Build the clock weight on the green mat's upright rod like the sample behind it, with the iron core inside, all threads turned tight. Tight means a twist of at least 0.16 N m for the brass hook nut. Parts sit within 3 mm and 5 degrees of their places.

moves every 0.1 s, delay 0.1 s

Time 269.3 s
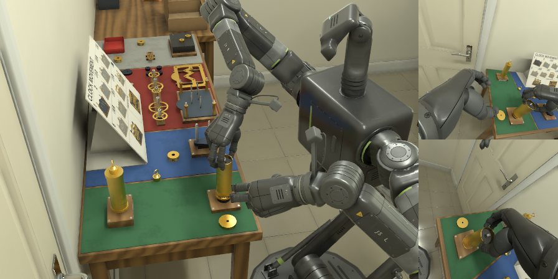C538 R509704491497600500438498421037t515520624i524571625m506573625r490543556l478542551e508636585 L521679437474564572594500534056t515489624i523418626m506417625r490460566l479461560e616692380

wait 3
Re497504500
R500500501501500501500
R500501501e494507498
R501501501e493509499
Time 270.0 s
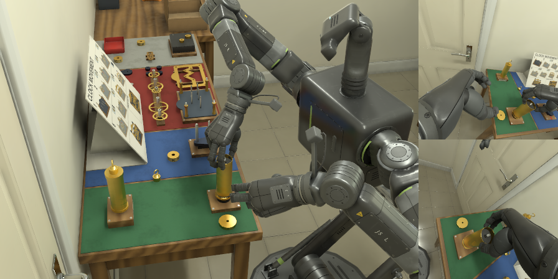C538 R509704491497600501438499421037t515520624i524571625m506573625r490543556l478542551e508637585 L521679437474564572594500534056t515489624i523418626m506417625r490460566l479461560e616692380

R500502502
R500502502
R500502501
R501502501
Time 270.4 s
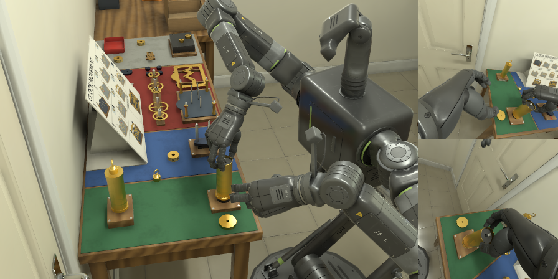C538 R509705491496600501438499421037t515520624i524571625m506573625r490543556l478542551e506639585 L521679437474564572594500534056t515489624i523418626m506417625r490460566l479461560e616692380

R500502501
hold
hold
R500499502
R500497502
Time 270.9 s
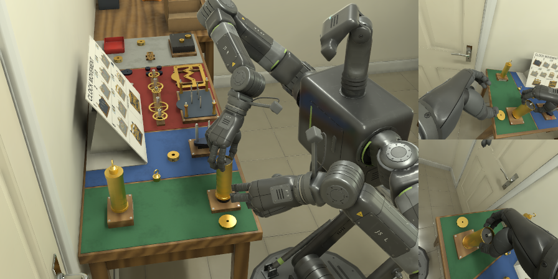C538 R509705491496600501438498421037t515520624i524571625m506573625r490543556l478542551e506639584 L521679437474564572594500534056t515489624i523418626m506417625r490460566l479461560e616692380

R500496501
R500495501
R500495501
R500496501
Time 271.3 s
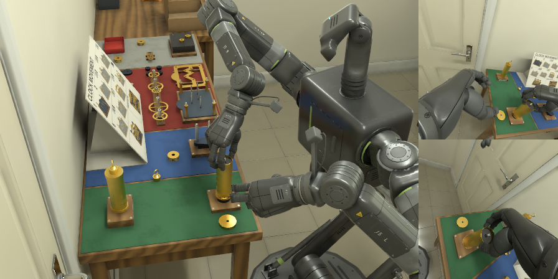C538 R509705491497600501438499421037t515520624i524571625m506573625r490543556l478542551e506639585 L521679437474564572594500534056t515489624i523418626m506417625r490460566l479461560e616693380

R500497501
R500498501501500501500
hold
hold
